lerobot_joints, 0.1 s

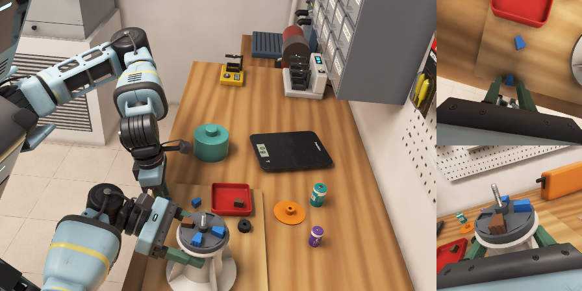R joints 113 3 -91 100 7 -95 -88, 596 75 101, 96 3 -26, 3 -100 -1, 79. L joints 144 53 -111 127 -92 80 87, 453 237 33, 20 6 -98, 25 -97 -1, 33. Torso joints 354. Base. Camera 703 -403 729, -15 78 -61, 97 23 5
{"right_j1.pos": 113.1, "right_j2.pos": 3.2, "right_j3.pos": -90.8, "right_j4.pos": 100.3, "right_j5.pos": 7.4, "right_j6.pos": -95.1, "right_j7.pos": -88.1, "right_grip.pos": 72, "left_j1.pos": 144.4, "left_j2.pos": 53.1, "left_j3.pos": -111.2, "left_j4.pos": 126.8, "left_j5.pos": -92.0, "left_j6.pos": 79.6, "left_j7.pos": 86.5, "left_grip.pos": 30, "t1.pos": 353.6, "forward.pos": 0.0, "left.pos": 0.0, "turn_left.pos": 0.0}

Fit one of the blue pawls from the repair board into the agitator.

{"right_j1.pos": 113.1, "right_j2.pos": 3.1, "right_j3.pos": -90.9, "right_j4.pos": 100.2, "right_j5.pos": 7.4, "right_j6.pos": -95.1, "right_j7.pos": -88.2, "right_grip.pos": 64, "left_j1.pos": 144.4, "left_j2.pos": 53.1, "left_j3.pos": -111.2, "left_j4.pos": 126.7, "left_j5.pos": -92.0, "left_j6.pos": 79.6, "left_j7.pos": 86.5, "left_grip.pos": 0, "t1.pos": 353.6, "forward.pos": -0.1, "left.pos": 0.0, "turn_left.pos": 0.0}
